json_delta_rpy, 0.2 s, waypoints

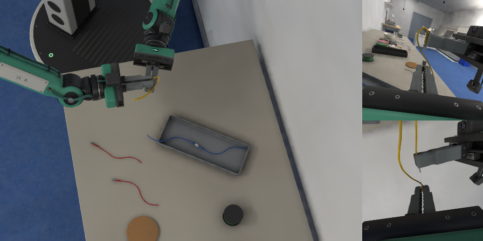R 545 -402 232, 75 67 -3, -67 75 0, 4. L 542 -392 171, 44 -90 3, -89 -44 10, 4. Camera 947 -980 1703, -17 33 -93, 84 54 4

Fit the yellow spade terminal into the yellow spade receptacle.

{"right": {"position": {"x": -6.1, "y": -0.5, "z": -8.6}, "rotation": {"roll": -0.3, "pitch": -1.0, "yaw": -3.5}, "grip": 0.00}, "left": {"position": {"x": 0.1, "y": 0.0, "z": -0.5}, "rotation": {"roll": 0.1, "pitch": -0.7, "yaw": 0.0}, "grip": 0.00}}
